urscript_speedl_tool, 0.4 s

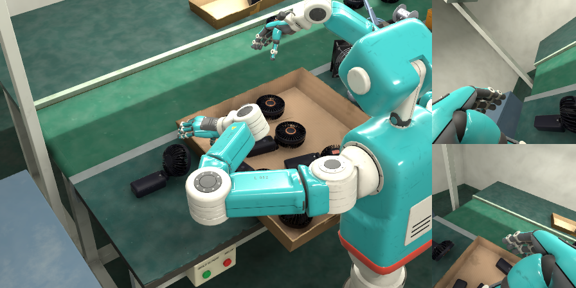R 101 752 1146, -43 82 -38, -52 12 85, 62, tips 10 -5 82, 14 66 83, 3 67 83, -8 67 80, -19 67 69. L -50 862 978, -31 90 31, 90 38 -22, 62, tips 10 5 82, 14 -67 83, 3 -67 83, -8 -67 80, -19 -67 69. Camera 1083, -1 67 74, 100 1 0

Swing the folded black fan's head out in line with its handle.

speedl(in_tool([0.026, 0.033, -0.025, 0.13, 0.84, 0.12]), a=5) # right
rq_move(8) # right
set_thumb([0.000, 0.000, 0.000]) # right
set_index([0.000, 0.000, 0.000]) # right
set_middle([0.000, 0.000, 0.000]) # right
set_ring([0.000, 0.000, 0.000]) # right
set_little([0.000, 0.000, 0.000]) # right
speedl(in_tool([0.053, 0.043, 0.178, 0.66, 0.12, -0.94]), a=5) # left
rq_move(7) # left
set_thumb([0.000, 0.000, 0.000]) # left
set_index([0.000, 0.000, 0.000]) # left
set_middle([0.000, 0.000, 0.000]) # left
set_ring([0.000, 0.000, 0.000]) # left
set_little([0.000, 0.000, 0.000]) # left
